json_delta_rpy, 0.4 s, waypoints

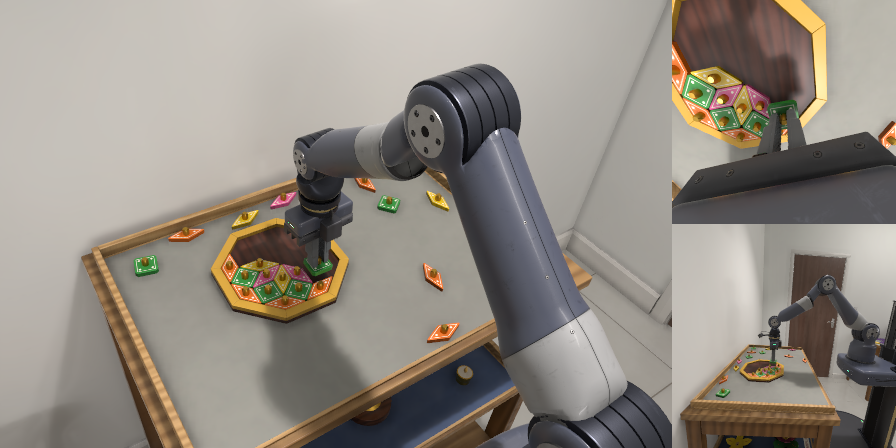R 600 14 62, -1 0 -100, 8 -100 0, 12. Base. Camera -41 414 831, 61 -41 -67, -53 -85 4

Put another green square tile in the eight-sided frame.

{"arm": {"position": {"x": 0.6, "y": -1.6, "z": -2.5}, "rotation": {"roll": 0.0, "pitch": -0.3, "yaw": -0.1}, "grip": 0.02}, "base": {"forward": 0.2, "left": -0.1, "turn_left": 0.0}}
